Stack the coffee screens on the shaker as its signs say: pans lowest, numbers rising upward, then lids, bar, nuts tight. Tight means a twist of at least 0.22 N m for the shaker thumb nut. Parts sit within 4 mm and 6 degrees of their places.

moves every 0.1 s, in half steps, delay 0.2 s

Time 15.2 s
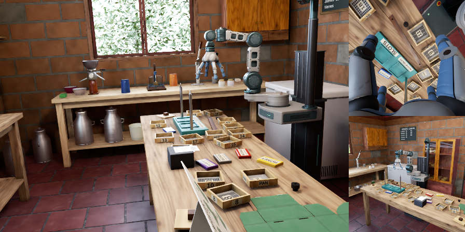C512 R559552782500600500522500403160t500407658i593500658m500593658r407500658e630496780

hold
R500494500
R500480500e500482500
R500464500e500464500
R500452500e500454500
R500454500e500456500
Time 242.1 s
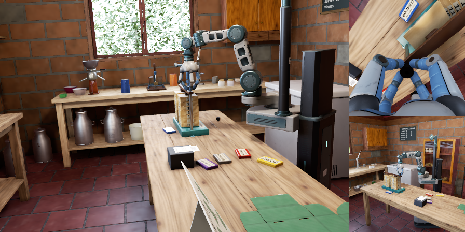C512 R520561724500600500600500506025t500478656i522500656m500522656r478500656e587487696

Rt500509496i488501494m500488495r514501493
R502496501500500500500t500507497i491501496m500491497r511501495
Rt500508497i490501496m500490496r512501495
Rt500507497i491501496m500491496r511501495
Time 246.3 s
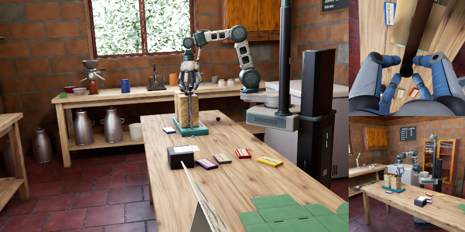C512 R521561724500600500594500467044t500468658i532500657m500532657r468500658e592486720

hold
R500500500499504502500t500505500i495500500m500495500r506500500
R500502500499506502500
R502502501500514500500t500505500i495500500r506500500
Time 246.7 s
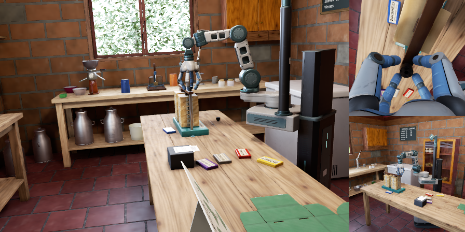C512 R521561724500600500596500473044t500468658i532500657m500532657r468500658e592487720

R500500500500528500500t500505500i495500500m500495500r506500500
R500498500500562500500t500505500i495500500m500495500
R500498500500594500500t500506498i491500497m500491497r510500496
R500500500500610500500t500511494i483500491m500483491r519500490
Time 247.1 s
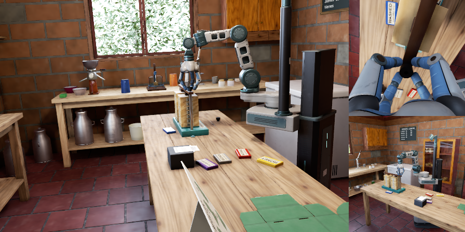C512 R521561724500600500593500462033t500474658i526500657m500526657r474500658e592486720

R500500500500614500500t500505497i492500496m500492496r511500495
R499498502500614500500t500503498i495500497m500494497r508500496
R501498503500614500500t500506497i490500495m500490495r512500494e495498477
R501498503500614500500t500510495i484500492m500484492r518500491
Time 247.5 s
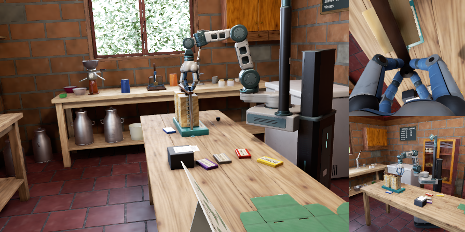C512 R521561724500600500544500410025t500478656i522500656m500522656r478500657e592486717

R499498502500614500500t500511495i482500491m500481490r520500489
R499498502500614500500t500511494i481500490m500480489r522500488
R501498503500614500500t500512494i480500489
R501498503500614500500m500480489r522500488
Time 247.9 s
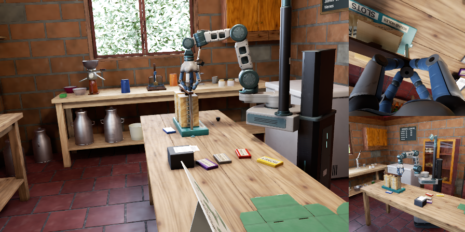C512 R521561724500600500464500407025t500478656i521500656m500522656r478500657e592486713

R501496503500614500500t500512494i479500488m500479488r523500487
R501496503500614500500m500478488
R501496503500614500500
R501496503500614500500t500513494i478500488r524500487
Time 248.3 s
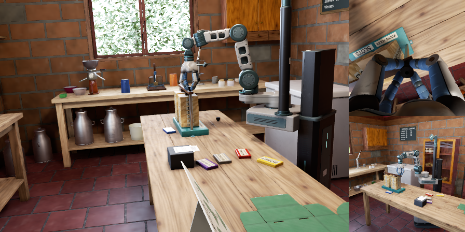C512 R521562724500600500407500462024t500479655i521500656m500522656r478500656e591486709

R501496503500614500500
R501496503499614502500e495502477
R501496503499614502500
R501496503500614500500
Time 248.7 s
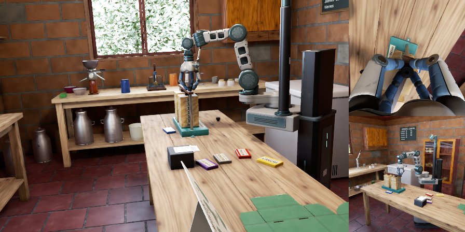C512 R521562724500600500409500542024t500479656i521500656m500522656r478500656e590486706

R501496503500614500500
R501496503500614500500
R501496503500614500500
R501496503500612500500t500512494i479500489m500479489r523500488
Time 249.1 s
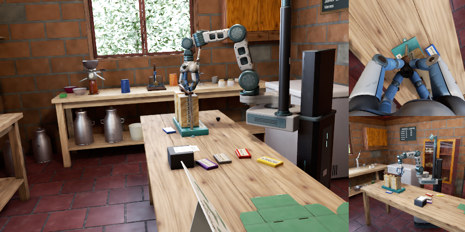C512 R520562724500600500468500595024t500479656i521500656m500522656r478500656e589486702

R501496503500614500500
R502496501500614500500
R502496501500614500500
R502496501502614501500
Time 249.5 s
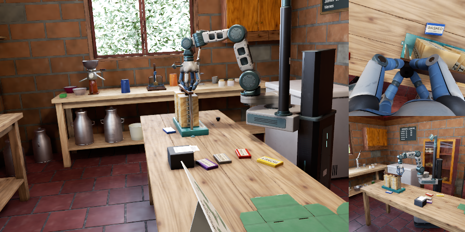C512 R520562724500600500547500588024t500478656i521500656m500521656r478500657e587487699

R502496501502614501500
R502496501500612500500
R502496501500606500500
R502496501500568500500
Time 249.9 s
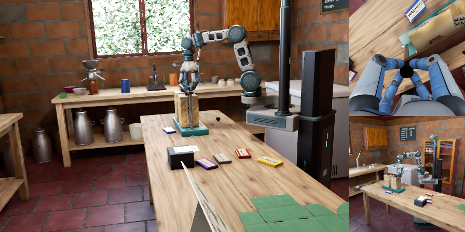C512 R520562724500600500597500526024t500478656i521500656m500522656r478500657e587487697

hold
R502496501500504500500
hold
hold
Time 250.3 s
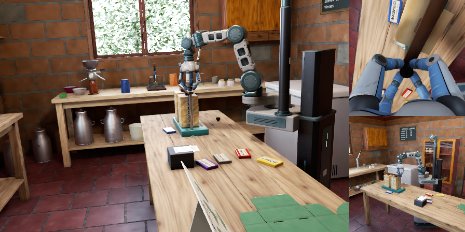C512 R521562724500600500597500476024t500478656i521500656m500522656r478500657e586488696

R502496501500496500500t500506497i490500495m500490495r512500494
R502496501500494500500t500499500i499500500m500499500r499500500
R500496500502486501500t500498500i502500500m500502500r498500500
R500496500502472501500t500496500i504500500m500504500r496500500
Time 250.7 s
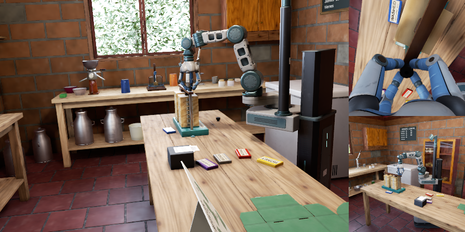C512 R521562724500600500597500476025t500478656i521500656m500522656r478500657e586488696

R500498500500438500500t500494500i507500500m500507500r493500500
R502500501500406500500t500493501i508500501m500508501r493500500
R502500501500390500500i506500501m500506501
R500500500500388500500t500497501e502498507
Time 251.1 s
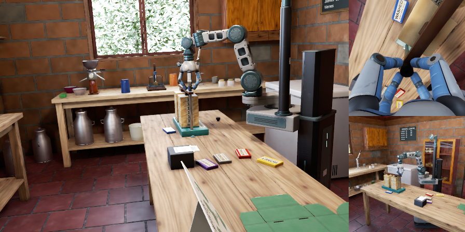C512 R521561724500600500600500499033t500474656i525500656m500526656r474500657e587487696

R500500500500386500500
R500500500500386500500
R500500500500386500500
R499500502500386500500
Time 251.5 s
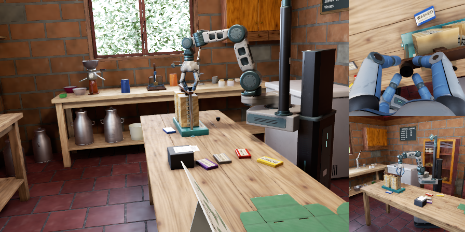C512 R521561724500600500570500571044t500469657i531500657m500531657r468500657e588487698

R500500500500386500500
R502498501500388500500
R502500501500388500500
R500500500501386498500
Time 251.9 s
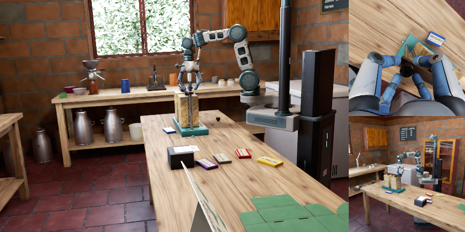C512 R520561724499600500496500600044t500468657i531500657m500532657r468500657e589486701

R500500500500386500500
R500498500500386500500e502500511
R499500502500386500500
R498500499500386500500
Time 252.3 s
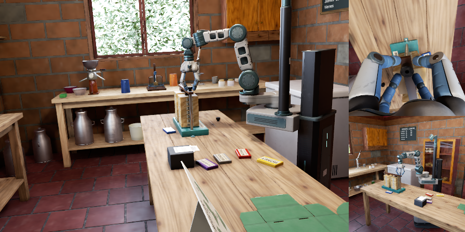C512 R521561724500600500424500565044t500468657i531500657m500532657r468500657e590486704

R500500500500388500500
R502500501500388500500
R500500500500386500500
R500500500500386500500
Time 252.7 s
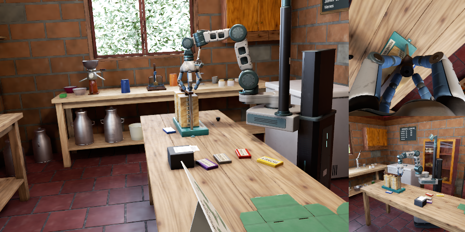C512 R520561724500600500401500490044t500468657i531500657m500532657r468500657e590486707

R500500500500386500500
R502500501500386500500
R500500500500388500500
R500498500500388500500
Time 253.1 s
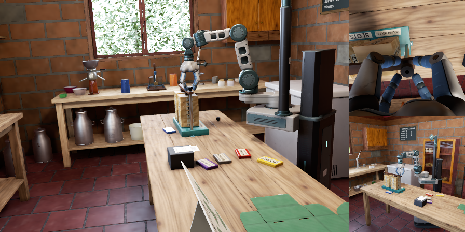C512 R521561724500600500440500420044t500468657i531500657m500532657r468500657e591486712

R500498500502386501500e502500511
R500500500500386500500
R500500500500386500500
R501500503500386500500
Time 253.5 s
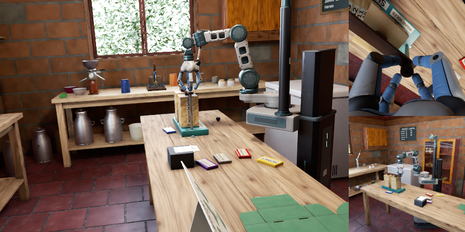C512 R521561724500600500517500401044t500468657i531500657m500532657r468500657e592486715

R502500501499388502500
R500500500499394502500
R500500500500432500500
R500500500500474500500
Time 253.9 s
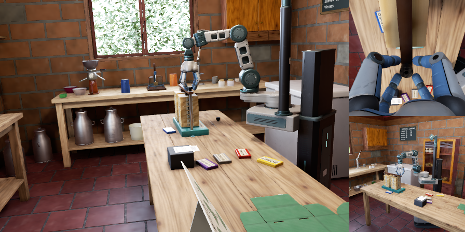C512 R521561724500600500583500445044t500468657i531500657m500532657r468500657e592486719

hold
hold
hold
hold
